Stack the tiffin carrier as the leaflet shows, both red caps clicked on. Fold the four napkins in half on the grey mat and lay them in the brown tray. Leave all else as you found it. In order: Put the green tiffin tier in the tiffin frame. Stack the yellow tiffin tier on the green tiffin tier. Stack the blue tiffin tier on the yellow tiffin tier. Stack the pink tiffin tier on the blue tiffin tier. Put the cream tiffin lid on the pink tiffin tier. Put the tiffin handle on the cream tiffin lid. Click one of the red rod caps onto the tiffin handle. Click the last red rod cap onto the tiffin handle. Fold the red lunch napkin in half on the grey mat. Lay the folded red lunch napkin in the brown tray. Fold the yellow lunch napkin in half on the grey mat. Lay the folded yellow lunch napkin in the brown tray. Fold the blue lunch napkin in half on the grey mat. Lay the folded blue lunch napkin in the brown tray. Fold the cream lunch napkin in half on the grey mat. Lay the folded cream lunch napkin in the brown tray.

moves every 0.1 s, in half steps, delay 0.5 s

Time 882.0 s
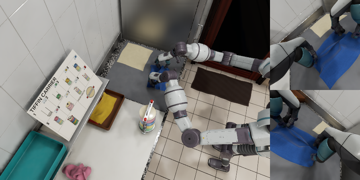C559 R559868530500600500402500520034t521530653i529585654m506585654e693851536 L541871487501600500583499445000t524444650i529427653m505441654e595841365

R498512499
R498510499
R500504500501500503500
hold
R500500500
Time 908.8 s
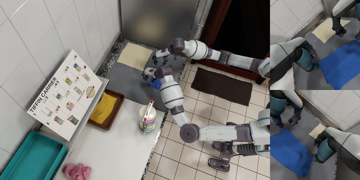C559 R554859532501600500402501522040t521528653i530588654m506589654e685847535 L531863491500600500581500442030t522467654i529417655m506416655e591835370

R506516502i500496500m500495500 L501516503498498499500
R509522503500502500500i500499500m500499500 L501522504498496499500
R511528504t501509498i500495499m500497499 L501528504498494499500
R512534502500502500500t500501500i500498500m500499500 L501532504498492499500
R510536501500502500500t500505499i500496500m500498500 L501534504
R508534503t499496501i500501501m500500501 L502532505
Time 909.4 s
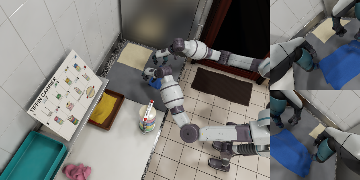C559 R554860532500600500402500521034t521531653i530586654m506586655e685847535 L531863491500600500581500442030t522467654i529417655m506416655e591835370

R506526502 L501526503
R502520501 L500518500
R500512500t500498500 L500510500
L500504500
hold
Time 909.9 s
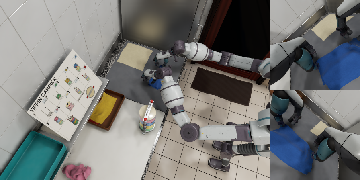C559 R557867533500600500403500523025t522537653i530582654m506582654e690851534 L532870492501600499584499446030t522467654i529417655m506416655e593837373

hold
R500500500
R500502500 L500502500
R500506500 L500506500
R500508500 L500508500
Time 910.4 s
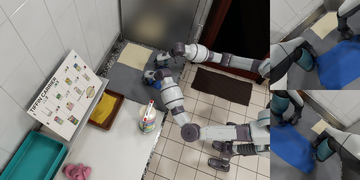C559 R557871533500600500403500523028t521534653i530582655m506582655e691853534 L532874493501600499584499446030t522467654i529417655m506416655e594839373

R500508500 L500508500
R500506500 L500506500
R500506500 L500506500
R500506500 L500508500
R500508500
R500508500 Lt500500499
R500510500
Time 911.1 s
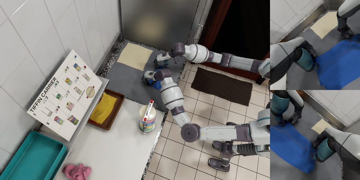C559 R557873533500600500403500523028t521534653i530582655m506582655e691853534 L532876493501600499584499446030t522467654i529417655m506416655e594840373

hold
hold
hold
L498508499i501500499
hold
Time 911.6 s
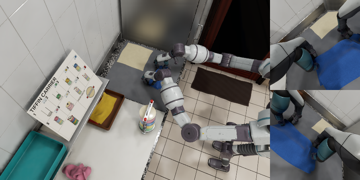C559 R557874533500600500403500523028t521534653i530582655m506582655e692853533 L532876493501600499584499446030t521467653i529417655m506416655e595840373

Ri500500499
hold
Rt501499501 Lt501500501i500500501
hold
Rt500503501i500498501m500496500 Lt500498501i499501501m500504500
R499508502t500505500m500494500 Lt500495500i500505500m500505500
Rt500506500i500497501m500494500 Lt500495500i500506500m500505500
R499508502t500507500i500495500m500494500 L500510500t500494500i500507500m500506500
R500510500t500502499i500494499m500494499 L500508500t500494500i500506500m500506500
R500510500i500493500m500494500 L501508498t501498500i500506500m500506500
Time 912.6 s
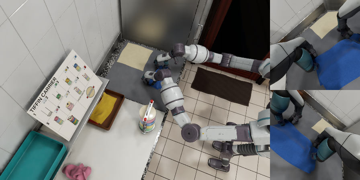C559 R557874533500600500403500523028t521534653i530582654m506582655e692853533 L532876493501600499584499446030t521467653i530417655m506417655e595840373

Ri500495500m500494500 Li500507499m500506499
R502508501i500495500m500495500 L499510497t501500499i500507499m500506499
Ri500494500m500494500 Li500506500m500505500
R504508499i500493499m500494499 L501508498i500504500m500504500
R504510501500500500500i500492499m500494499 Li500505500m500504500
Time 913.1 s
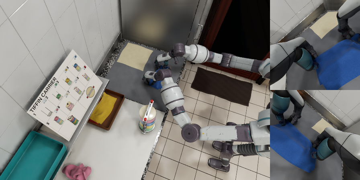C559 R558873533500600500403500523018t521537654i530577655m506574655e692853533 L533876492501600499584499446019t521464654i530424655m506425655e595840373

R502510501i500491499m500495499 Li500506499m500505500
Li500507499m500505500
Ri500491498 Lt500499500i500505499m500502500
Rt501510498i499491496m501497498 Lt500490498i499505498m500502498
Rt502519495i499487494m501494497 Lt501481495i499510495m500505497
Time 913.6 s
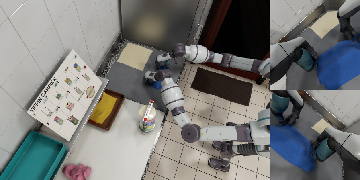C559 R558873533500600500403500523011t521538653i530571656m506566655e692854534 L533876492501600499584499446009t522462653i530433655m506433654e595840372

Rt503525493i499486494m501492496 L500508500t502475492i499514493m501507496
Li499514494
Rm500493497
Rt502522492i499486494
Lm500507497
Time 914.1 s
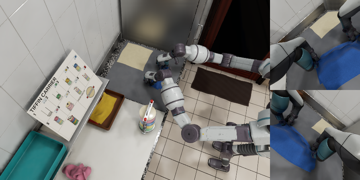C559 R558874533499600500403499523003t521539653i530562654m506562654e693854534 L533876492501600499584499446003t522461653i530439654m506437654e595840372

Rt502523492 Li499515494
Ri498486494 Lt503480493
hold
Rt503523492 Lt504478493i503515494m500505498
Ri502485493
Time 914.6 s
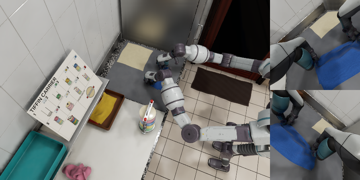C559 R558874533500600500403500523000t521543653i530560654m506559654e693854534 L533876492501600499584499446000t521456652i529440654m507440653e595841372

hold
Lm501505498
Ri496487494 Lt503478493
Ri494489495
hold
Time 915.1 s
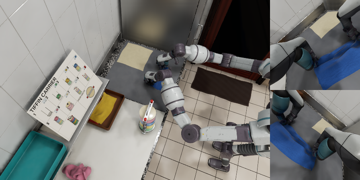C559 R558874533500600500403500523000t520543653i526561654m505559654e693854533 L533876492501600499584499446000t520456652i526440654m506442652e595841372

Lt503478492
Ri498486494
hold
R499506502 L499506502
R500502500i494488495 L499502502
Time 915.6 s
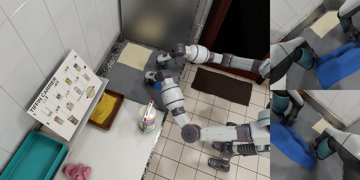C559 R558874533500600500403500523000t521545652i534558653m505559654e693854534 L533876492501600499584499446000t521455653i531440654m506442653e595840372

R500498500 L502498501
R502490501 L502490501
R502482501i500486494m502492496 L503484499
R503476499 L504476499
R501476498 L505476498
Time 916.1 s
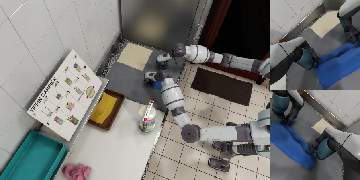C559 R558874533500600500403500523000t520545652i535557653m505560654e693854534 L533876492501600499584499446000t521455653i531440654m506442653e595840372

R500474500 L505474498502500501500
R500476500i495488495 L503478499
R501478498 L503480499
R501482498 L504482499
R500486500i502485494 L504486499500502500500
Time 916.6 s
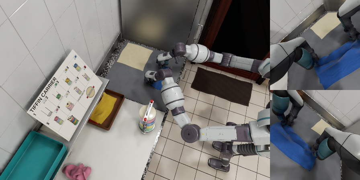C559 R559871533500600500403500523000t519545652i532558653m506561655e692853534 L533873492501600499584499446000t521455653i531440654m506443653e594840372

L502492501
R500498500
L498500499
hold
hold
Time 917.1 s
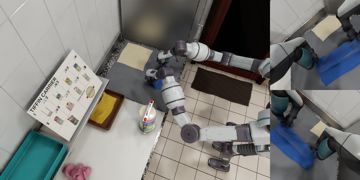C559 R559865533500600500403500523000t517545652i526560654m506562655e691851535 L534867492500600500584500446000t521455653i531440654m506443653e593838371

hold
R500496500 L500496500
R498490499 L503488499
R498480499500498500500 L503478499
R496472501499498502500 L503472499502502501500
R495464502501498503500 L503466499501502503500
R493460502501498503500 L503462497501502503500e489482494
